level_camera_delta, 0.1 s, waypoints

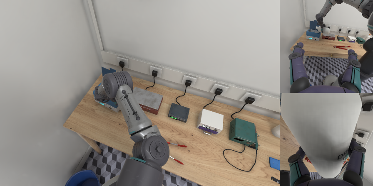R -93 706 464, 53 78 33, 56 -61 55, 66, tips 0 -39 96, 8 37 97, -8 38 97. L -309 567 -39, 42 14 90, 91 -8 -42, 83, tips 0 50 96, 8 -49 97, -8 -49 97. Camera 876, 0 81 58, 100 0 0

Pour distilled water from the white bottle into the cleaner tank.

R500500499501500501486t500543488i500464492m500465493 L500499500
